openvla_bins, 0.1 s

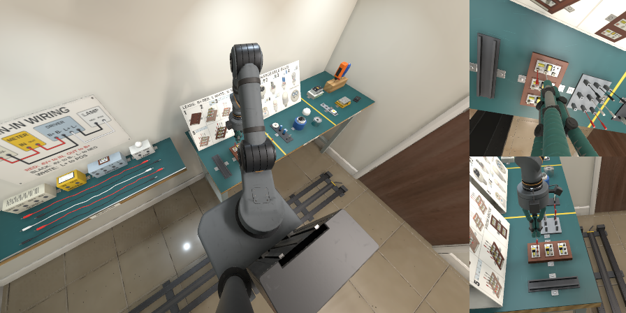R 20 -100 980, 0 53 85, -4 -85 53, 4. Camera 892, 0 -53 -85

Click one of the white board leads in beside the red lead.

128 130 131 128 128 128 0
